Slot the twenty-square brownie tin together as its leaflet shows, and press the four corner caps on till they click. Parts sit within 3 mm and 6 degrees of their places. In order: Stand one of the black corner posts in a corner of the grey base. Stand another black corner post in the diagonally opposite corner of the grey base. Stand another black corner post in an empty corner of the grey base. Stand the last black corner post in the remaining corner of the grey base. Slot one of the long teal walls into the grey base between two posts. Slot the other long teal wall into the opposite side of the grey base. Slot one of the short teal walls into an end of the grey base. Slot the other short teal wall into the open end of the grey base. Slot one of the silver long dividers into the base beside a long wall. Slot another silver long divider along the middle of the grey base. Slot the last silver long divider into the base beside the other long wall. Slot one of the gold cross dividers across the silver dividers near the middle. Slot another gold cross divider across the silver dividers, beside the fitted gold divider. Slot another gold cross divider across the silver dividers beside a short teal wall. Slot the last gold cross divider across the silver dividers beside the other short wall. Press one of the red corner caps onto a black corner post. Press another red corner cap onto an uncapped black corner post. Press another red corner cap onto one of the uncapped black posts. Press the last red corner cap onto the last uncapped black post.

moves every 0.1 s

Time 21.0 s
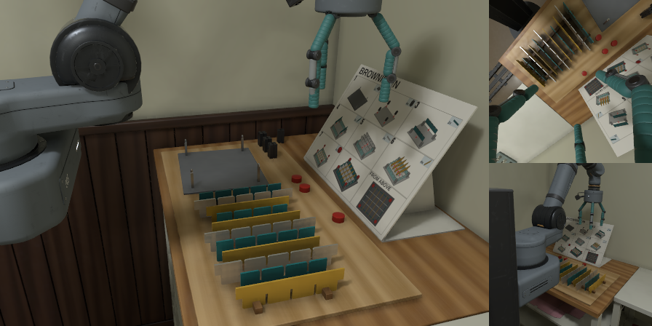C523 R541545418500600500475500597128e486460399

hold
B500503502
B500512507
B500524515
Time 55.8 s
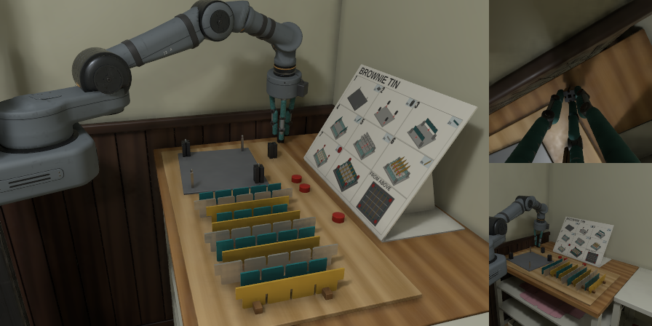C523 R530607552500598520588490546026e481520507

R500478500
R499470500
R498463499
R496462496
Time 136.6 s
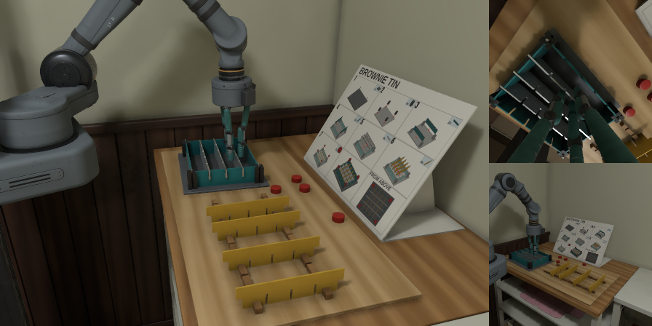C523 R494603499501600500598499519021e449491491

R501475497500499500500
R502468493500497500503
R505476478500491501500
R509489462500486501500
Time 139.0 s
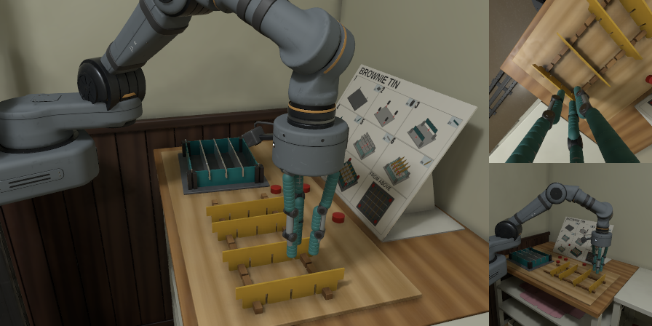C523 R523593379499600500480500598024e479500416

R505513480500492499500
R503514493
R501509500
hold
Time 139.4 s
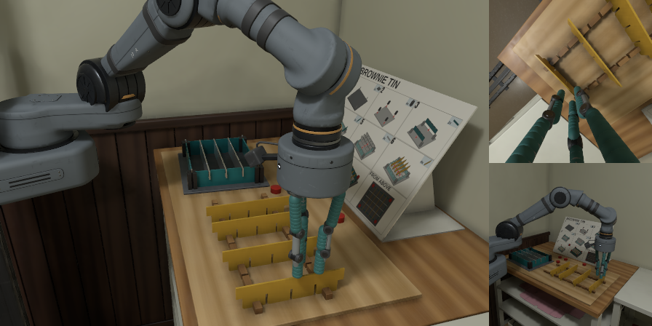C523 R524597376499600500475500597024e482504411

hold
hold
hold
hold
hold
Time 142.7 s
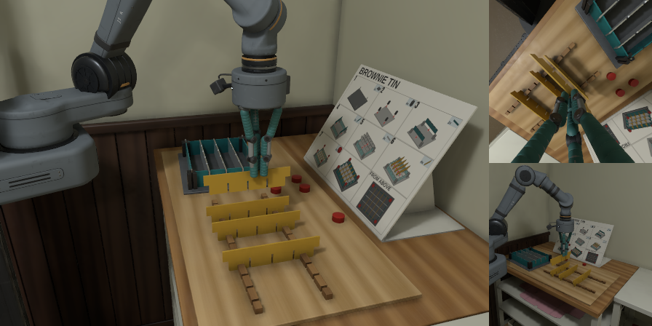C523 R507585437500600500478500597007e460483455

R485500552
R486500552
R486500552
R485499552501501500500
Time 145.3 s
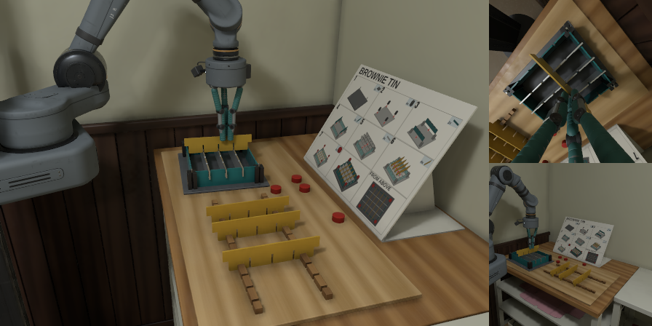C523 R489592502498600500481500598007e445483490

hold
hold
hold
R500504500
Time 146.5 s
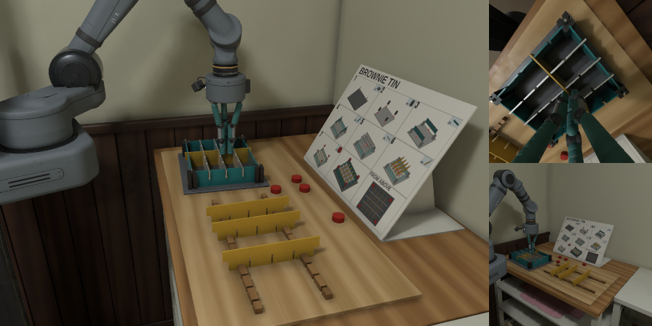C523 R489602502499600500481500598007e448487492

R500501500500500500510
R500500500500500500504
R500500500
hold
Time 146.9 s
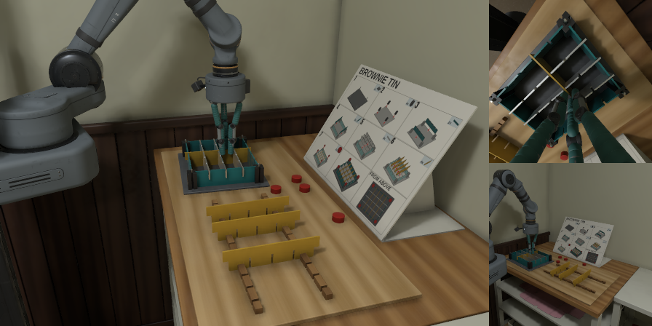C523 R489602502499600500481500598011e448487492

R500497500
R500491500
R501483498
R502475494
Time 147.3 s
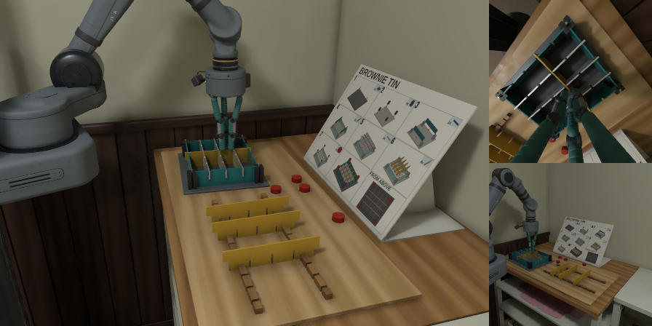C523 R489596501499600500481500598011e446485491

R505477483500500500513
R509487468
R512496457500499501500
R514499453
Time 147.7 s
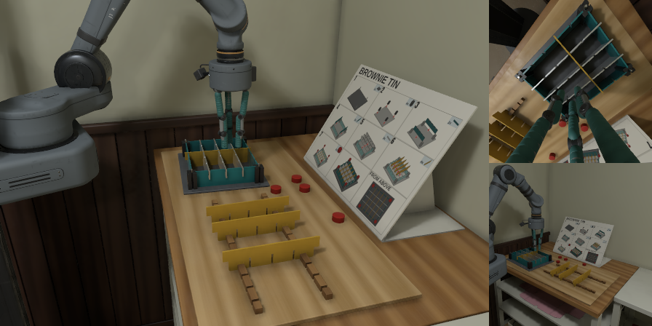C523 R493591487499600500480500598024e446482484

R514500451500499500500
R513500451
R513500451
R514500451499499500500
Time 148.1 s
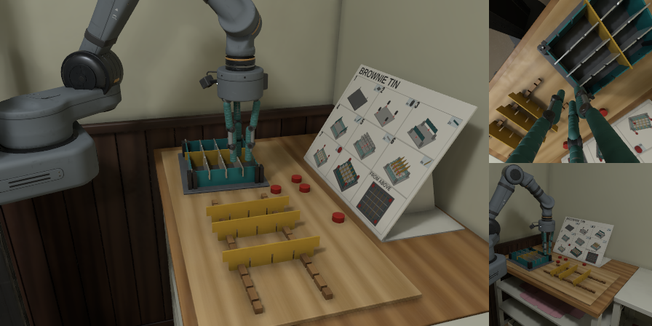C523 R498591468499600501479499598024e452482473

R514500451
R514500451500499500500
R513500452
R514500452
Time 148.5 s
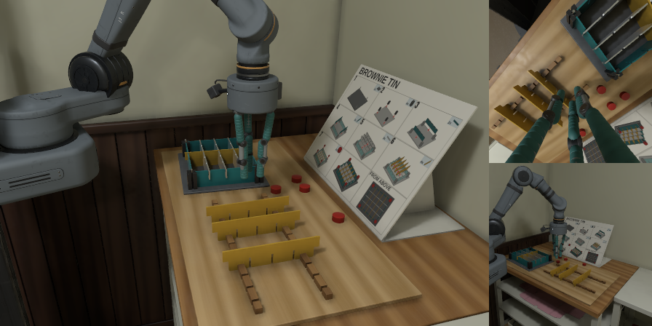C523 R505591444499600501478499597024e459483461

R514500451499499499500
R514500451
R514500451
R514500451500499500500
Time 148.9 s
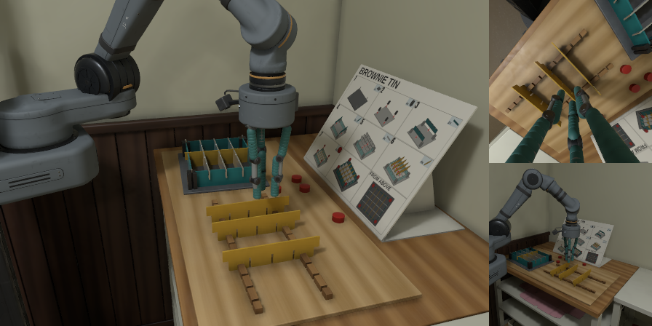C523 R511591422499600500476499597024e466486447

R514501452e514513470
R514501452
R512503456499499499500
R510509464
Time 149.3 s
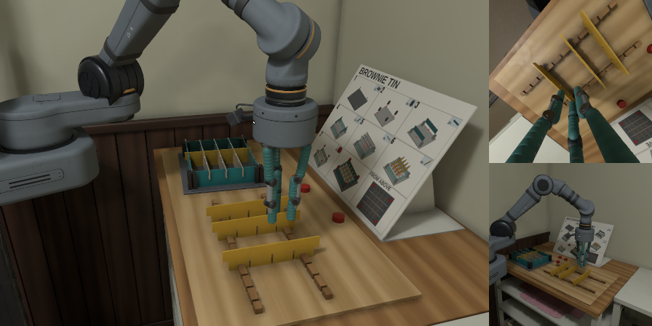C523 R517592402499600500475499597024e473492433

R507513477
R503514490
R501510499
R499505501
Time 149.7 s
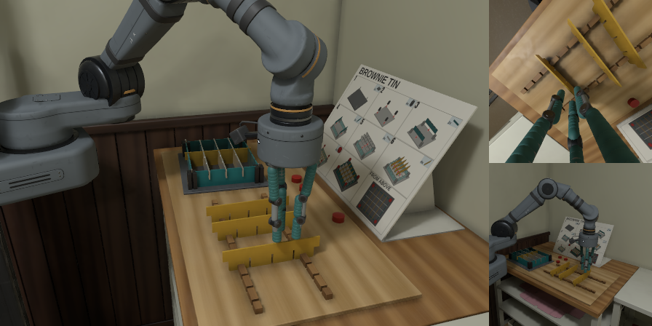C523 R518597398499600500475500597024e476496428

hold
hold
hold
hold
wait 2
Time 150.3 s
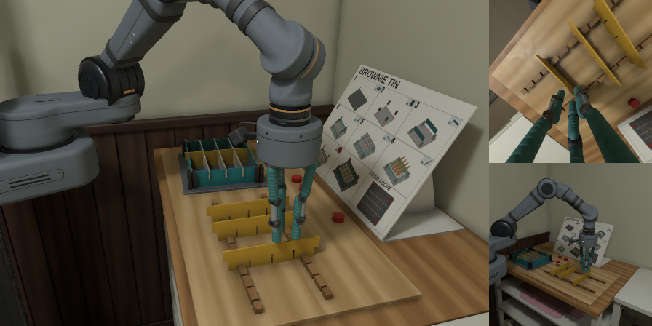C523 R518597398500600500475500597024e476495429

R500505500
R500510499
R501513499
R501512500500500500475
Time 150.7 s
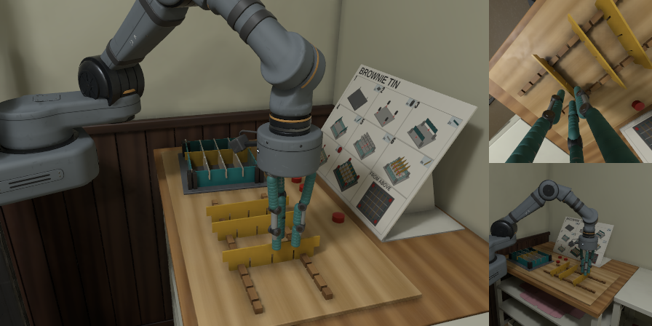C523 R518602398500600500475500597024e477497428

R500508501
hold
R500501500
hold
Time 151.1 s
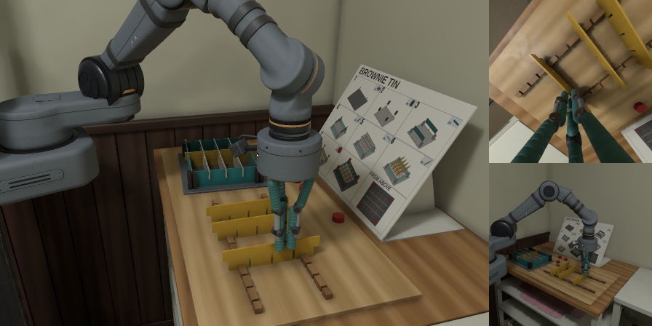C523 R518603398500600500475500597009e477498428

hold
hold
hold
R500495500
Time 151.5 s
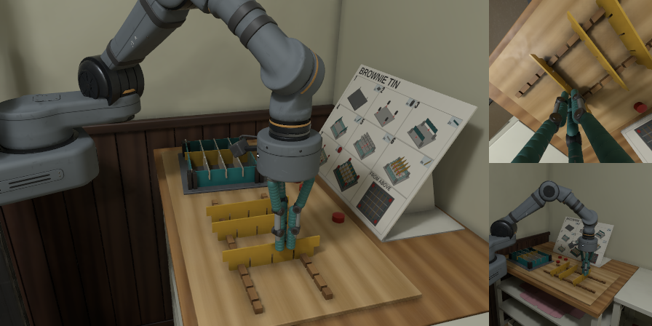C523 R518603398500600500475500597007e477498428

R500488500
R500478500
R500469501
R498466505
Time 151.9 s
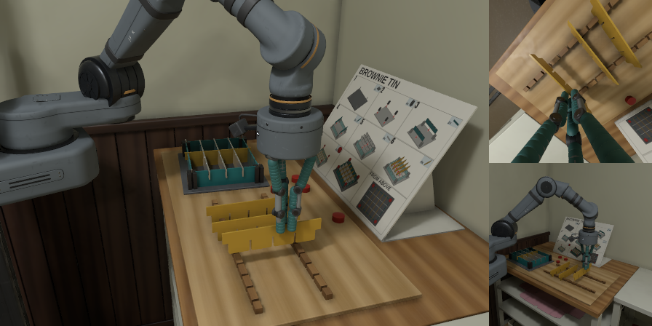C523 R518592398500600500475500597007e475494429

R496469511
R492481525
R489493538500501501500
R487499546
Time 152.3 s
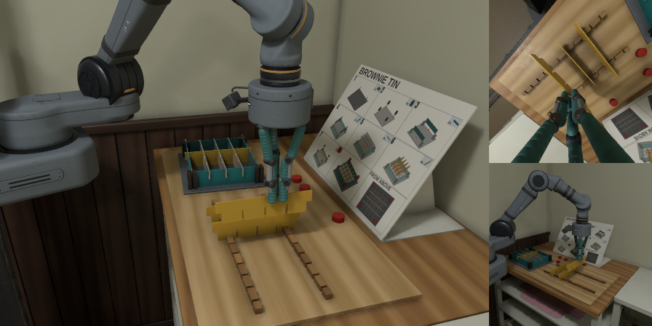C523 R515585408500600500475500597007e469488438

R486500548
R486500548501501500500
R486499548
R486500549500501501500
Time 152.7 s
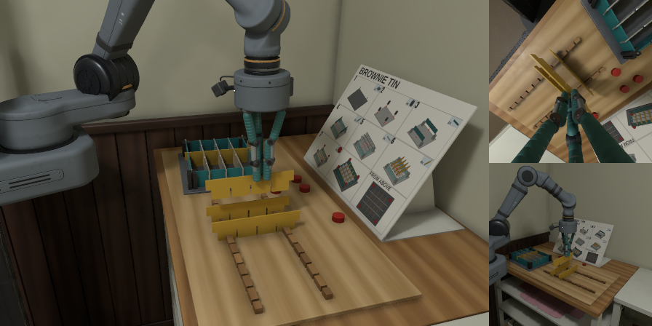C523 R508585432500600500477500597007e461483452

R485500549
R485500549500501501500
R486500548
R486500548501501500500
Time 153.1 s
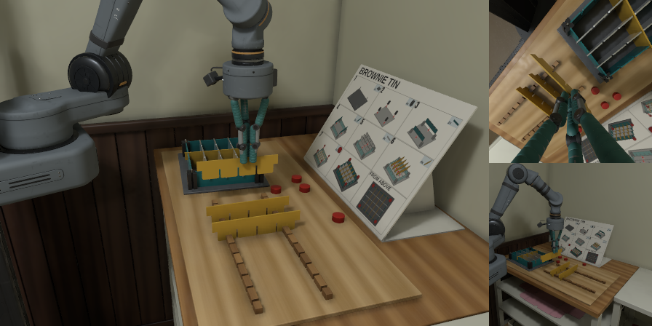C523 R503585451500600499478501598007e454481464

R486500548
R486500548501501501500
R486499549
R486500549
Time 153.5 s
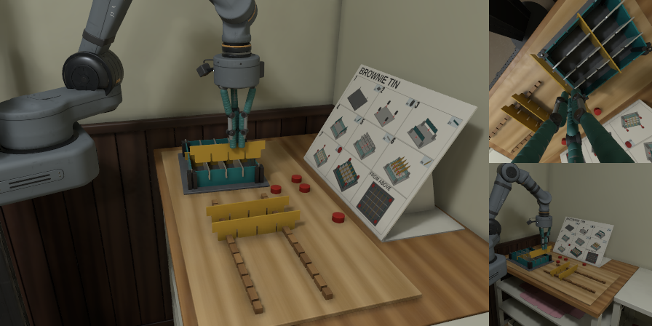C523 R496585475499600500480500598007e447479475

R486501547500501500500
R488503541
R491506533e493504517
R495509519e498505511
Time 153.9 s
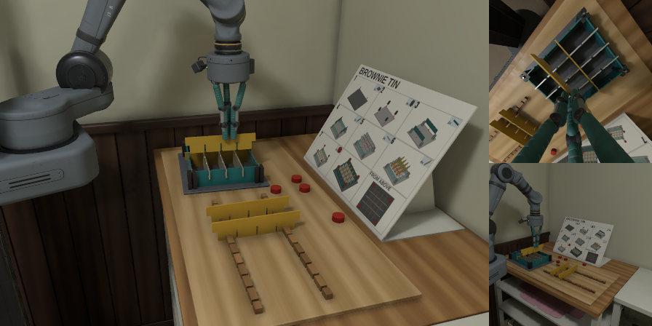C523 R491587492499600499480500598007e443480484

R498511507
R500507500
hold
hold
